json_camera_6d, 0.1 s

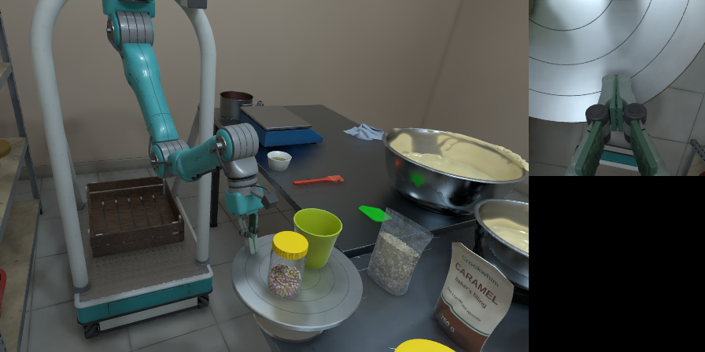R -29 156 793, 12 97 20, -77 22 -60, 0. Camera 608, 10 -89 -45
{"arm": {"position": [-0.029, 0.156, 0.793], "rotation": [0.629, 0.080, -0.773, -0.767, 0.221, -0.602], "gripper": 0.000}}

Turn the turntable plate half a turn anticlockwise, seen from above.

{"arm": {"position": [-0.041, 0.173, 0.763], "rotation": [0.629, 0.081, -0.773, -0.768, 0.218, -0.602], "gripper": 0.000}}
